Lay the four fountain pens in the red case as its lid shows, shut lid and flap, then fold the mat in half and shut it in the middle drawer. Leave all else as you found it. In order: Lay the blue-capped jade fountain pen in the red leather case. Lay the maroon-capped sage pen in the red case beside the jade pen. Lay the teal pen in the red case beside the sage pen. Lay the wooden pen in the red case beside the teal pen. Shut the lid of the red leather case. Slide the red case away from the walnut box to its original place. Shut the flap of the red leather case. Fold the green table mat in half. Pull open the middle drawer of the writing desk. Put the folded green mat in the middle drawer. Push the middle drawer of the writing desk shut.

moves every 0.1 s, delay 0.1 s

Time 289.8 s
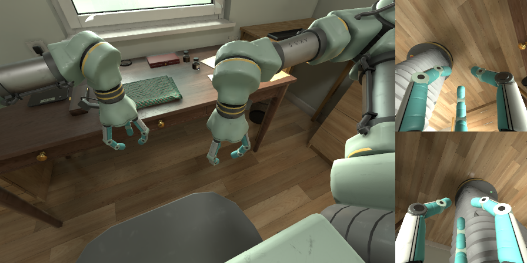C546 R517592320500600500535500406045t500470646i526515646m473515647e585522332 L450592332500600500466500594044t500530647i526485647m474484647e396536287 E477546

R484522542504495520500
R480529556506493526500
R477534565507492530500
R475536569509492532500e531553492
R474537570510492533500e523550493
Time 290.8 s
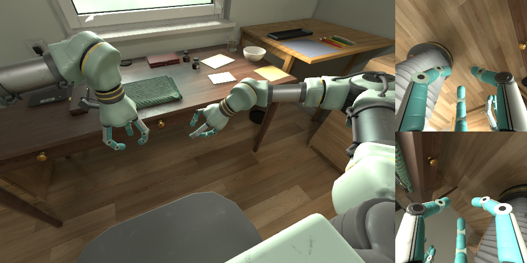C546 R496618367431571512533546417048t500468646i527516646m472516647e598558330 L450592332500600500466500594044t500530647i526485647m474484647e396536287 E477546

R464533548508513522500
R465527537505516518500
R466523528502517515500e470536508
R467519520500516513500e472546502
R467517516499516512500e474560493
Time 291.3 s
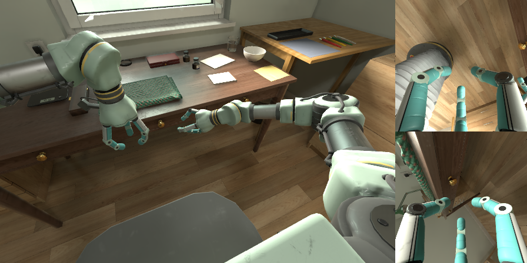C546 R483629384420551530504556417048t500468646i527516646m472516647e588573333 L450592332500600500466500594044t500530647i526485647m474484647e396536286 E477546

R468516514499516512500e474568486
R469516515499517512500
R465519518499519515500
R459523522498521517500
R459524524498519516500e435573468
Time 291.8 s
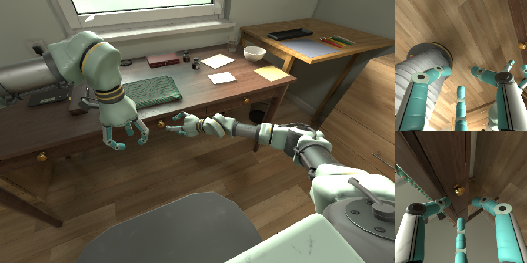C546 R469636391420537547476553418048t500468646i527516646m472516647e575601326 L450592332500600500466500594044t500530647i526485647m474484647e396536287 E477546

R462523523498514512500e437549479
R468517521
R472512517500504503500
R480505512
hold
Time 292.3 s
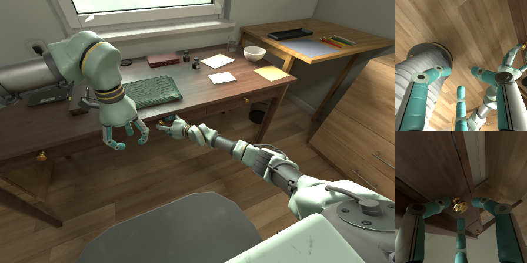C546 R457643400423530557461548421047t500469646i527516646m472516647e556612322 L450592332500600500466500594044t500530647i526485647m474484647e396536287 E477546

hold
hold
Rt500495502
hold
Rt500498502i498498500m503498500
R497498500t500507502i490494500m510494500
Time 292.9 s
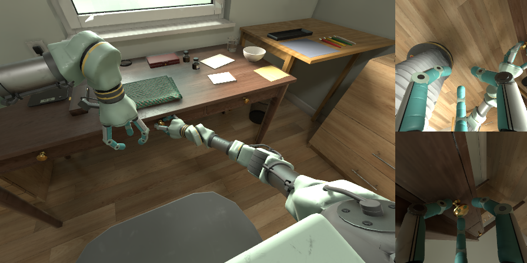C546 R456643401424530557460548422044t500473645i527516646m473516647e554613322 L450592332500600500466500594044t500530647i526485647m474484647e396536287 E477546

R497498501t500508502m510494500
Rt500510501i490494500
R499498501t500510500i490494500m498501499
R500497501t500507496i488493494m514492493
R499498501t500515490i476486483m528483483
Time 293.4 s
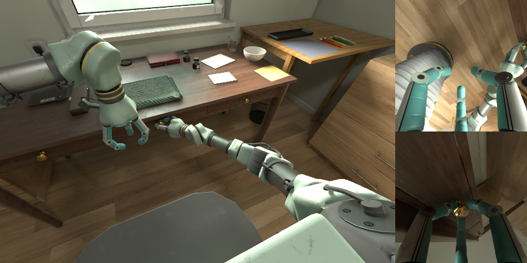C546 R456644401423530557460548422026t500484647i518511648m478513647e554612323 L450592332500600500466500594044t500530647i526485647m474484647e396536287 E477546

R499497501t500516489i475485481m530482482
R500497501t500518489i473484480m531482480
R500497501t500519489i470483478m533480477
R500497501t500521487i468481474m536478473
hold
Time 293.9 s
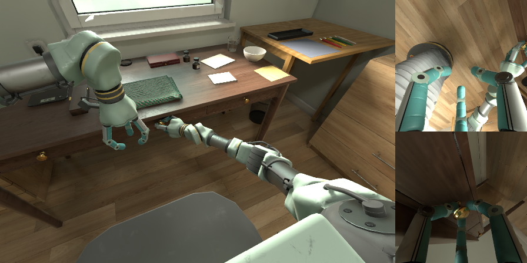C546 R455644402423530557460548421022t500486644i516510646m480512646e553611324 L450592332500600500466500594044t500530647i526485647m474484647e396536287 E477546

Ri468481474
Rt500520488
R501497499
R504497492
R508497482500499500500
R514497469
R520496456500498500500t500523486i468482475m535480474
R527496443501497500500e537533459
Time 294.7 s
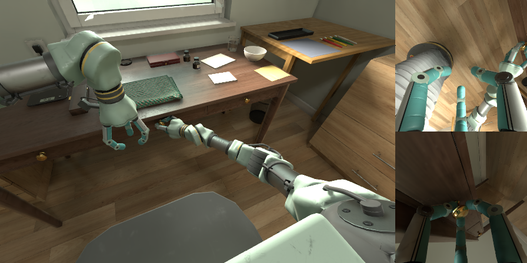C547 R457644398423530556461547421023t500483645i517508646m481510647e558616318 L451593331500600500466500594044t500530647i526485647m474484647e397535285 E477546

R531496435501496500500e539533452
R533496431501496500500e538533447
R533496430500496500500e537529444
R533496429500496500500e536526443
R534496429500495500500e535522441
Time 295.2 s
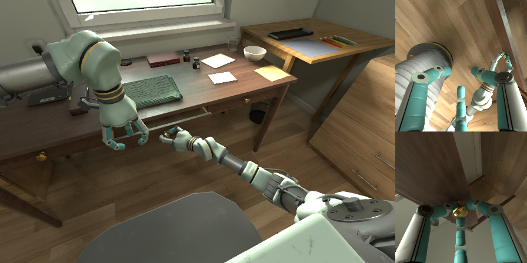C546 R466644376421530554464548420023t500483644i517508646m480510647e570629298 L450592331500600500466500594044t500530647i526485647m474484647e397535286 E477546

R534496428500495500500e534518439
R534496429500495500500e533513439
R534496429500495500500e533509439
R534496429500495500500e534504439
R534496429500495500500e535500439
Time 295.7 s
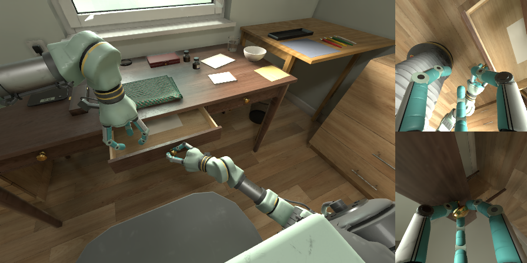C546 R477644351419530550467548418023t500484644i517509646m480510647e580635274 L450592332500600500466500594044t500530647i526485647m474484647e397536286 E477546

R534496429500495500500e535495439
R534496429500495500500e535490438
R533496430500495500500e535485440
R530496438500495500500e534482450
R526496448
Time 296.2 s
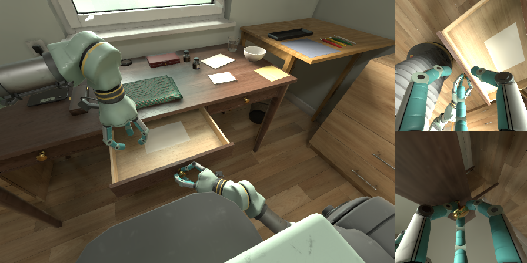C546 R487644326417530547470548417023t500484644i516510646m479511648e590633250 L450592332500600500466500594044t500530647i526485647m474484647e397536286 E477546

R519496464500496500500m537480471
hold
hold
hold
hold
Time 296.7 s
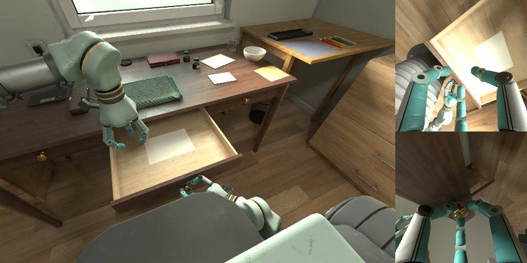C546 R491644317416530546472548417023t500485644i516510646m479511648e594631243 L450592332500600500466500594044t500530647i526485647m474484647e397536287 E477546

hold
R507496493t500513493i481488488m523488487 Lt500508500i507496500m494497500
R509495492t500501499i498499499m502499499 Lt500515500i513493500m488493500
R512494491t500499500i501501500m499501500 Li512493500
R515492489t500498500i502502500m498502500
R521489488500497500500t500499499i501501499m499502499
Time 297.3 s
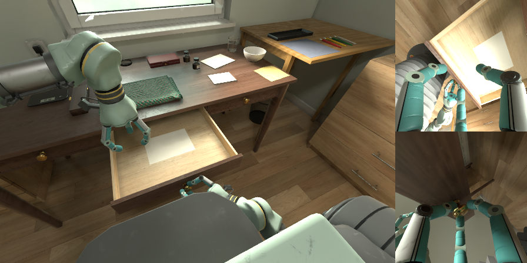C546 R493643316416530545473548417031t500480645i520511647m476512649e597629243 L450592332500600500466500594070t500544647i537479647m463479647e397536287 E477546

R526485486500495500500t500496499i505503499m495503499 L499499500
R530474491501489500500t500483502i513507500m489507499 L496500504502500501500
R531464495501482501500t500477502i518510500m485509499 L493501508503500501500m499500500
R525462499502480501500m489507499e562433575 L491502510504500502500
R518466501502481502500t500490500e549432577 L490502511504500502500
